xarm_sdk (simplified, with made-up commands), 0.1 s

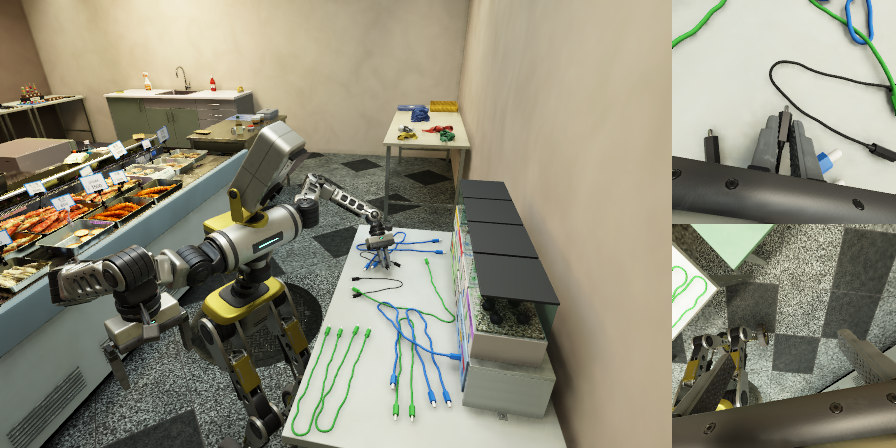R 350 -460 362, 0 0 -100, 0 -100 0, 110. L 207 509 43, 58 -33 -74, -49 -87 0, 13. Base. Camera 956 -627 911, -60 66 -45, 75 66 -2
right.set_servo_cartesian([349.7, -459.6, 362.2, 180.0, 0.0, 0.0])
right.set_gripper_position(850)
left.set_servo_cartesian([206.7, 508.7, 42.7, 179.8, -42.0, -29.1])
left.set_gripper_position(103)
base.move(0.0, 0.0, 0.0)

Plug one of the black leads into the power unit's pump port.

right.set_servo_cartesian([349.9, -459.7, 362.3, 180.0, 0.0, 0.0])
left.set_servo_cartesian([234.1, 501.0, 68.6, 179.8, -42.0, -21.3])
left.set_gripper_position(3)
base.move(-0.1, 0.0, 0.0)
